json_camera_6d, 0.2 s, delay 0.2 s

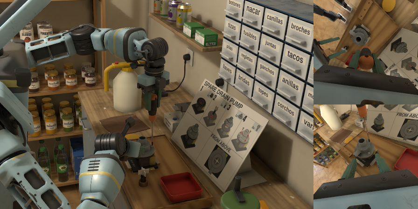R -79 151 1390, 29 15 94, 93 17 -31, 55. L -14 3 1440, -4 91 42, 73 -26 63, 33. Base. Camera 877, 3 -91 -42
{"right": {"position": [-0.079, 0.151, 1.390], "rotation": [0.213, -0.973, 0.094, 0.933, 0.174, -0.314], "gripper": 0.055}, "left": {"position": [-0.014, 0.003, 1.440], "rotation": [-0.681, -0.332, 0.652, 0.731, -0.262, 0.630], "gripper": 0.033}, "base": [0.000, 0.000, 0.000]}

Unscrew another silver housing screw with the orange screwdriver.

{"right": {"position": [-0.079, 0.151, 1.390], "rotation": [0.213, -0.972, 0.094, 0.933, 0.174, -0.313], "gripper": 0.055}, "left": {"position": [-0.009, 0.003, 1.440], "rotation": [0.175, -0.410, 0.895, 0.984, 0.112, -0.141], "gripper": 0.000}, "base": [0.000, 0.000, 0.000]}
